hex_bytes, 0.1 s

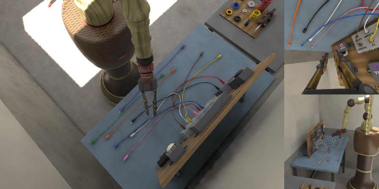R 15 878 156, 10 54 -84, 99 -16 2, 24. Base. Camera 1046, -4 96 27, 100 4 0

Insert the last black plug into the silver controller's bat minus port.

82876282A8B18008A2D1B800800800
